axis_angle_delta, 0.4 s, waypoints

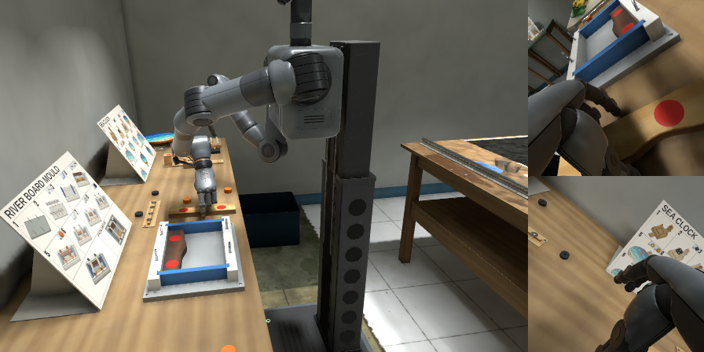R 373 -403 196, 0 0 -100, 100 0 0, 96, tips 17 -13 122, 29 106 123, 6 107 125, -18 107 121. L 368 -73 18, 0 1 -100, 16 -99 -1, 47, tips 17 -3 124, 27 -89 125, 6 -43 74, -13 -40 67. Base. Camera 327 1125 590, -13 -92 -36, -99 15 -2

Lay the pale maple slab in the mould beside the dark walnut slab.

right position: 0.0 0.0 0.0; thumb: 0.0 0.0 0.0
left position: 0.0 0.0 0.0; rotation: -0.62 -0.74 -0.25 0.2; gripper: 4.3; thumb: 0.0 -0.3 0.0; index: -0.1 0.4 0.0; middle: 0.0 0.0 -0.1; ring: 0.0 0.0 0.0
base: 0.0 0.0 0.0
